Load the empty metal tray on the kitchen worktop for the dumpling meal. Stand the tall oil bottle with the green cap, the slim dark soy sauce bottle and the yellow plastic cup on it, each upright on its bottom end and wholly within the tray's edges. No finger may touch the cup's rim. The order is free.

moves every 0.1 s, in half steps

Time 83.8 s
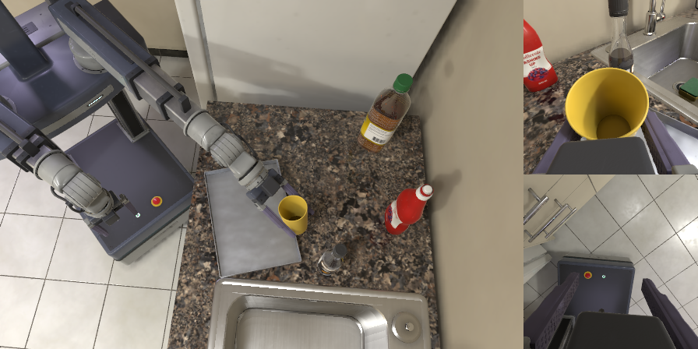C566 R403759329500600500425500434080e383696344 L524723319571542443437500422059e459696371

L393498460500512500500
L394500458500512500500
L396502459501510503500
L410518461506508506500
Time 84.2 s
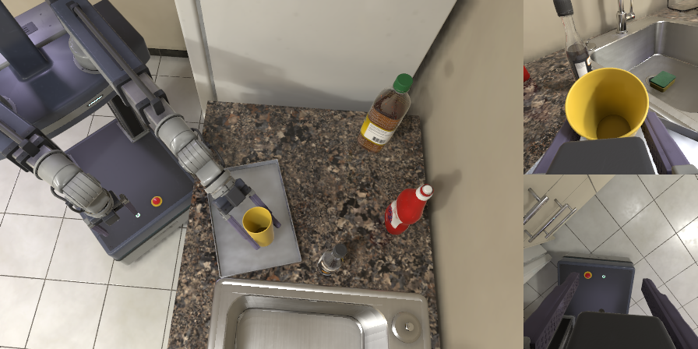C566 R403759329500600500425500434080e383696344 L502723310566543438431500427059e444696369

L429534468513508513500
L455542477516506516500
L480540485516504516500
L494534492512500515500
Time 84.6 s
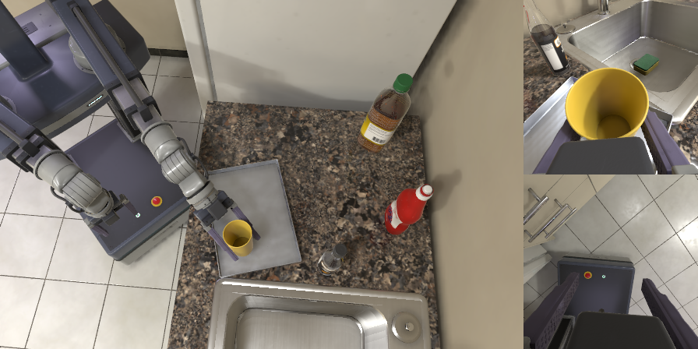C566 R403759329500600500425500434080e383696344 L492730306560553440429500430059e440696364

L501526496511500512500
L503520499508500509500
L503514499506500506521
hold
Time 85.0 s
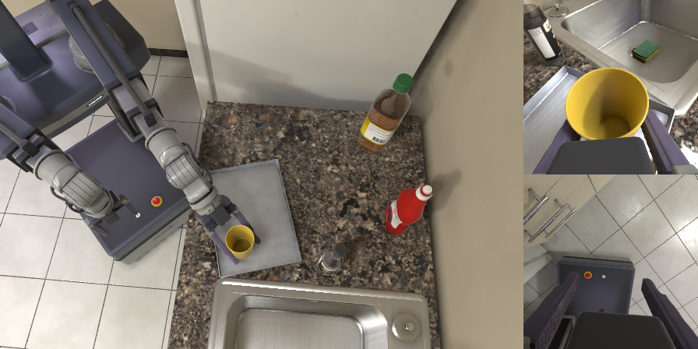C566 R403759329500600500424500434080e383696344 L492734305556560443429500430059e442696361

hold
hold
hold
hold
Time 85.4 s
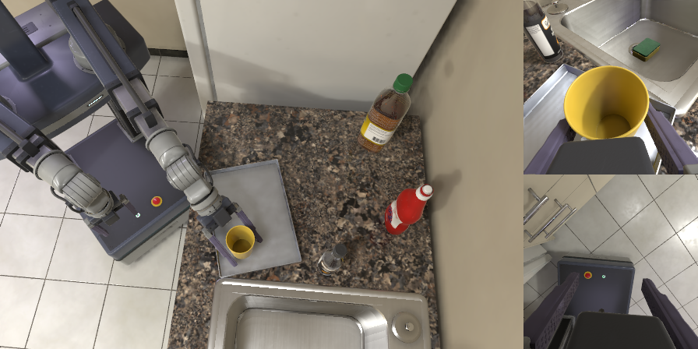C566 R403759329500600500424500434080e383696344 L492735305556561444429500430076e442696360

hold
hold
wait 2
L486498516
L470498532
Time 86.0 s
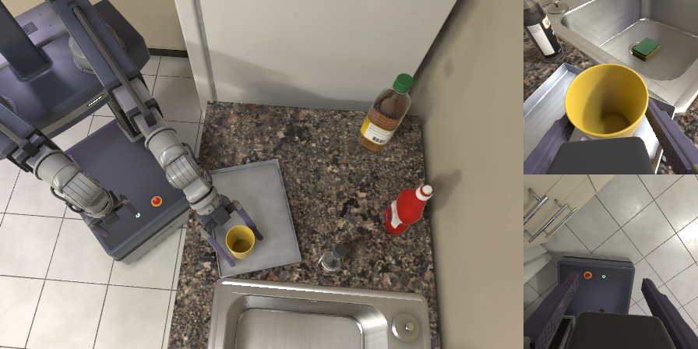C566 R403759329500600500424500434080e383696344 L491735306556561444429500430080e442696361

L452498549501500498500
L446498556
L452500549
L462500538
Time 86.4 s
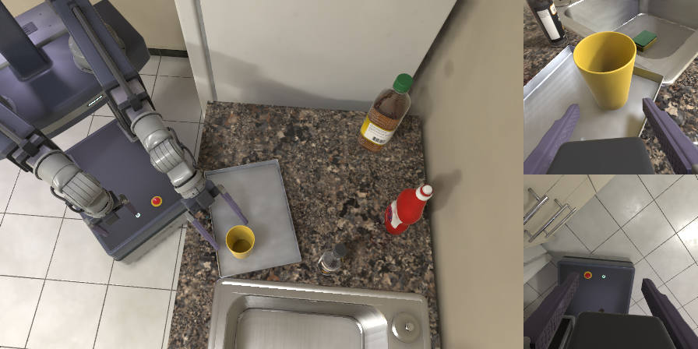C566 R403759329500600500424500434080e383696344 L481734316556561444429501430080e433696371

L479500520
L491500508
hold
hold
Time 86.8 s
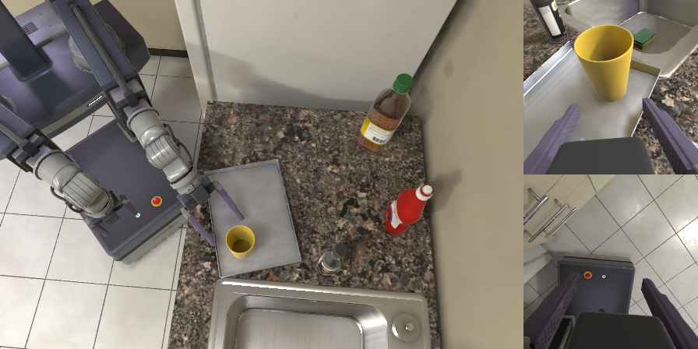C566 R403759329500600500424500434080e383696344 L479734318556561444429501430080e430696373

R500496500 L500496500
R500484500e498486499 L500484500e500486500
R500466500e498468499 L500466500e500468500
R499448502e498454499 L500448500e499454502
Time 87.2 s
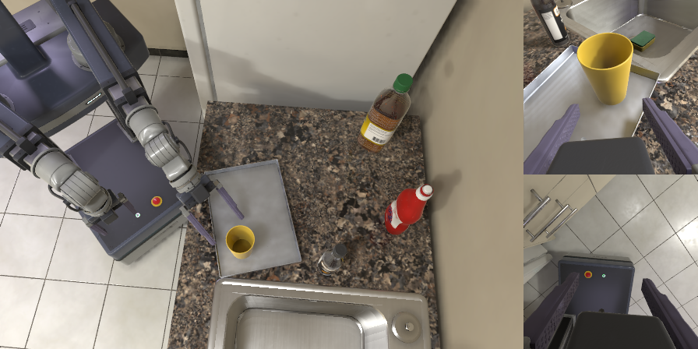C566 R403755329500600500425500434080e383694344 L480731318556561444429501430080e430694373

R499436502e498450499 L500438500e496450505
R500434500e498450499 L500436500e496450505
R500434500e500450500 L500438500e497450503
R500436500e498450499 L498442499e499450502
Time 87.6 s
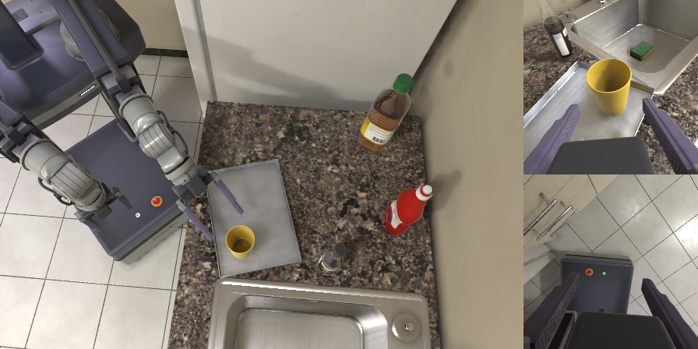C566 R403745329500600500425500434080e383683344 L480720318557560443429501430080e430683374

R500436500e498450499 L500442500e499450502
R500442500e498450499 L500450500e503450499
R500456500e498456499 L500462500e505456497
hold
